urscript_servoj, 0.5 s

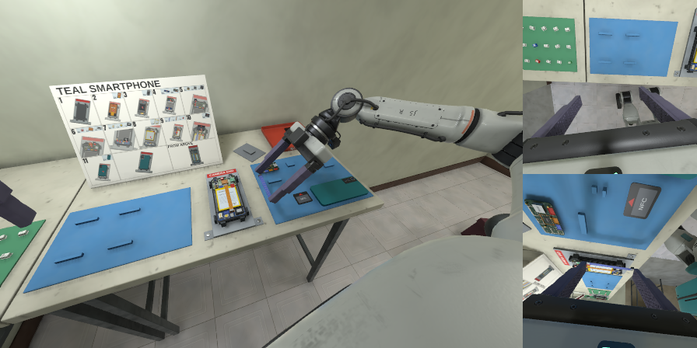R joints 93 78 -93 111 -53 61 -56, 428 -211 77, 12 70 -70, -98 18 0, 104. L joints -34 136 55 100 127 -92 44, 418 249 208, 0 0 -100, 0 -100 0, 128. Torso joints 291. Head -28 42. Camera 143 -40 407, 65 -35 -67, -48 -88 0
servoj([1.6268, 1.3563, -1.6220, 1.9377, -0.9230, 1.0632, -0.9821]) # right
rq_move(49) # right
servoj([-0.6007, 2.3715, 0.9542, 1.7373, 2.2251, -1.6112, 0.7682]) # left
rq_move(0) # left
set_torso([0.291])
set_head([-0.4971, 0.7333])

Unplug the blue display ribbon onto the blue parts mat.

servoj([1.5455, 1.5195, -1.6291, 1.8995, -0.8685, 1.1350, -1.2100]) # right
rq_move(55) # right
